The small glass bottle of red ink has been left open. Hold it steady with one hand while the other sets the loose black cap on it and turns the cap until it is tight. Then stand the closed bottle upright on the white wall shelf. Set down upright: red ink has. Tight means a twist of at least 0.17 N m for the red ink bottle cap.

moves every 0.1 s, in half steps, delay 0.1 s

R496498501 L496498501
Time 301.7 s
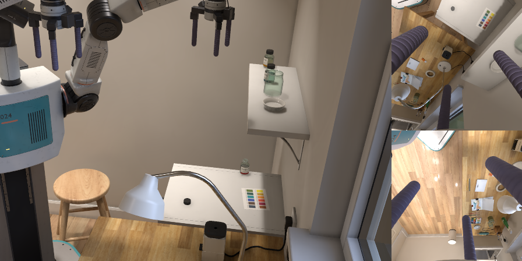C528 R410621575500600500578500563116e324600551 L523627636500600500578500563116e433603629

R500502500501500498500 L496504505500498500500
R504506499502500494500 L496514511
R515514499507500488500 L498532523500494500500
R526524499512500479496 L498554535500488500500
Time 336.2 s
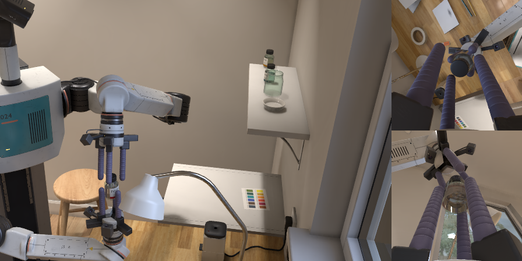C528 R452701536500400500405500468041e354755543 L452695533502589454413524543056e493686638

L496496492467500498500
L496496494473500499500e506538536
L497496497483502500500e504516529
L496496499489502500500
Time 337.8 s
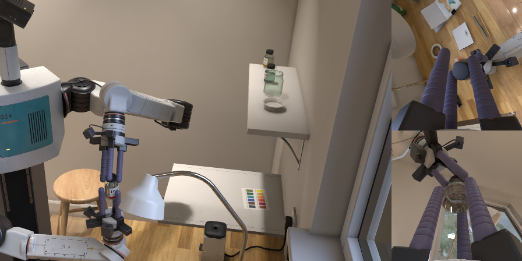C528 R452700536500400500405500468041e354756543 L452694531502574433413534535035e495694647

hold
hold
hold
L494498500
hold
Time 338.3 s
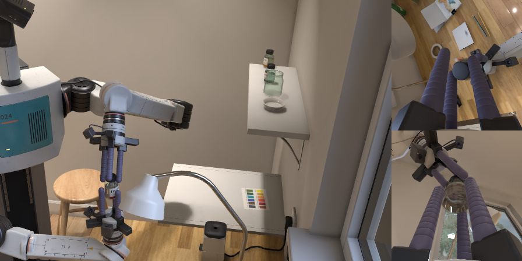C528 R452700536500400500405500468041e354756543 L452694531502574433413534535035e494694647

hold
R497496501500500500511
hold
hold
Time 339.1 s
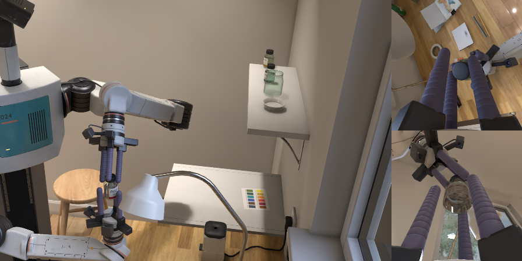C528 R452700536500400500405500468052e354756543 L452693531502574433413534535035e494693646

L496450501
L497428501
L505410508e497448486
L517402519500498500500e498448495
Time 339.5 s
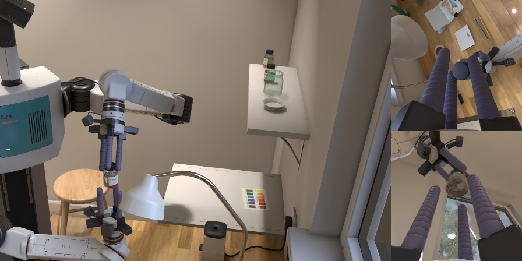C528 R452700536500400499405500468052e354756543 L452679532502575433413534535035e494684644

R497498501 L539418538498490499500e502448530
L562444557498480499500e505452568
L575464570500478500500e505470580
L578474573500478500500e502488577
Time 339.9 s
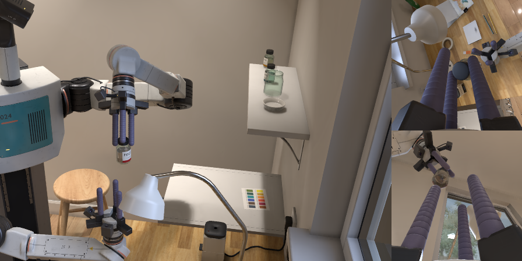C528 R452700536500400500405500468052e354755543 L465665543510574433409534524035e495674657

L578480571501478498500e499498572
L577480570503478499500e497500571
L576478572502478501500e492490576
L578478573500478500500e488490574
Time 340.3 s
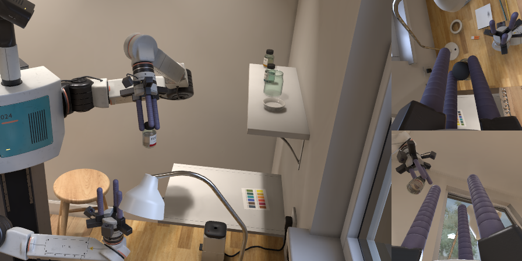C528 R452700536500400500405500468052e354756543 L483661559521574436406534509035e494673674

L575478574500478500500e487496565
L575480576501476498500e487504559
L571480579501476498500e487508555
L569480580500478500500e486510550
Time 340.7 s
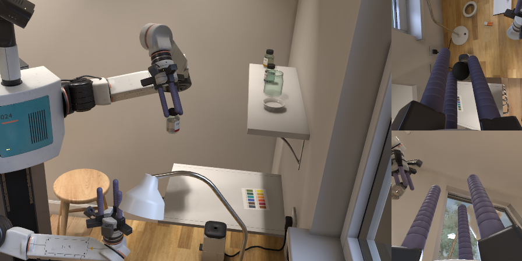C528 R452700536500400500405500468052e354756543 L500658577532574441406534492035e490673689

L567480584500478500500
L562482586503476499500
L556482591503476499500
L554482592500476500500
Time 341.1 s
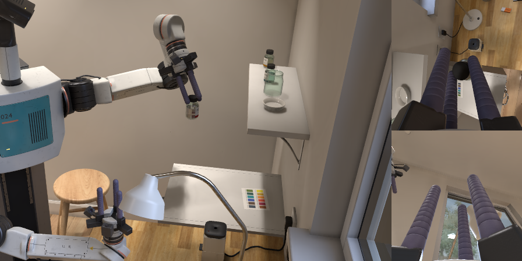C528 R452700536500400500405500468052e354756543 L514654596541574447409534476035e486675700

L552482596500476500500
L548484596500478500500
L544486597500478500500
L540486600501478498500
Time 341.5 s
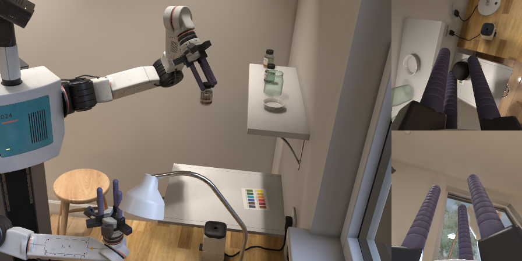C528 R452700536500400500405500468052e354756543 L526651618549574455414533461035e481677710

L537488603503478499500
L535488604502476501500
L531488603500478500500
L526488603500478500500
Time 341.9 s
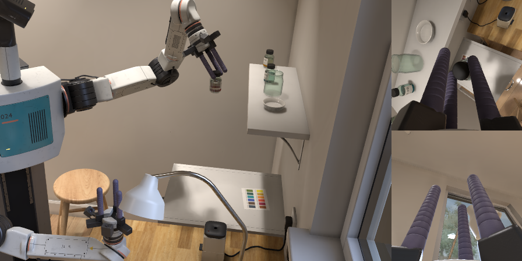C528 R452700536500400500405500468052e354756543 L534649641556574464422533447035e476681718

L523490606500478500500
L521490607501478498500e475510529
L521490607501478498500e473508528
L521490607502478501500e477506522
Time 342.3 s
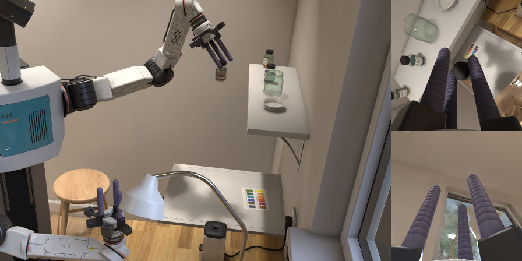C528 R452700536500400500405500468052e354755543 L540648665562574473432534435035e470683724

L521492607502478501500
L521490606500478500500
L524490604501478498500
L531492603501478498500
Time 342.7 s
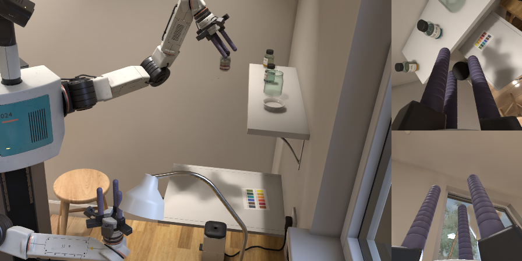C528 R452700536500400500405500468052e354755543 L545647689565574484443533425035e466685728

L547494594500474500500
L567496580500472500500
L584498550503472499500
L596500522503472499500
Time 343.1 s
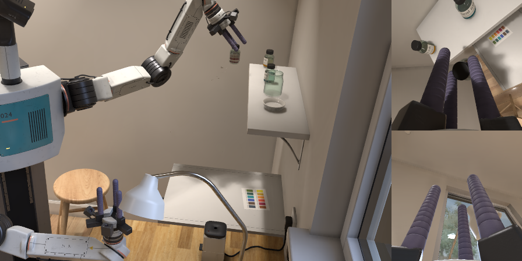C528 R452700536500400500405500468052e354755543 L560647707566575496459532415035e470683724

L599500502501474496500
L594500492501478496500
L574508491501484496500
L550518492501488496500
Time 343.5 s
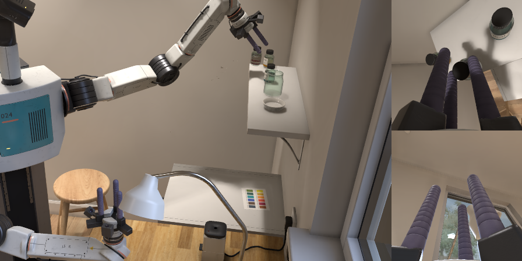C528 R452700536500400499405500468052e354755543 L580649707565575508473533409035e478677714

L525524496
L508522496
L499512497
L497500497500500500500
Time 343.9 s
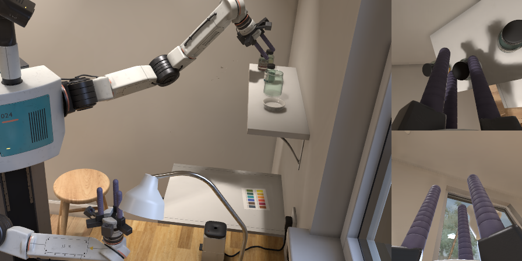C528 R452700536500400500405500468052e354755543 L584654707566574510476534409035e477679715

hold
hold
hold
hold
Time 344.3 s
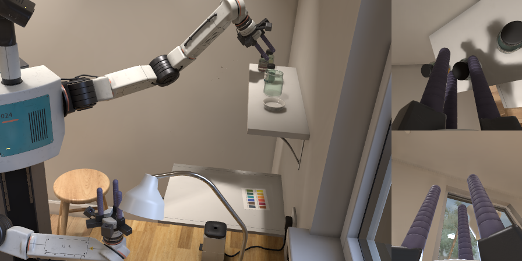C528 R452700536500400500405500469052e354755543 L584654706566575510476534409035e477679715

hold
L496494501
hold
hold
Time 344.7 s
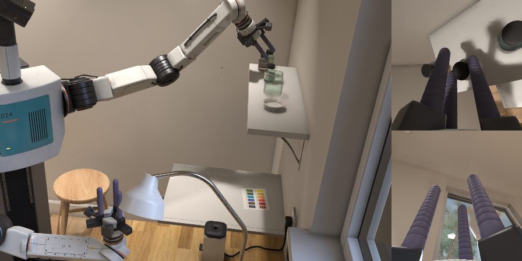C528 R452700536500400500405500468052e354755543 L584654706566575510476533409035e477679715

hold
L496500501
L496506501
L496508501
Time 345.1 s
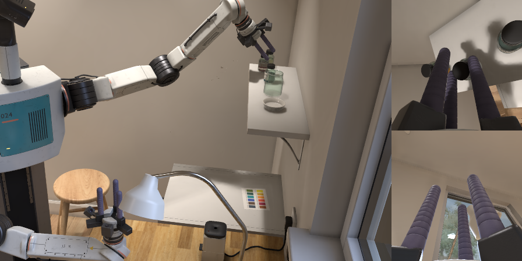C528 R452700536500400500405500468052e354755543 L584655706566574510476534409035e477679716

L496508501
L494506500
L494506500
L496506501
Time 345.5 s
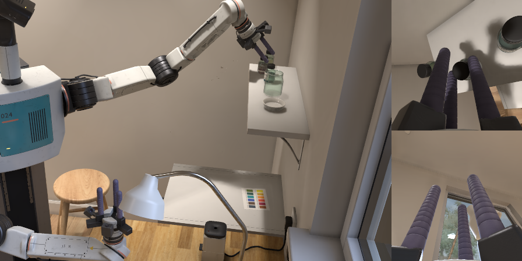C528 R452700536500400500405500468052e354755543 L584657706566574510476534409035e476680717

L496496501
hold
hold
hold
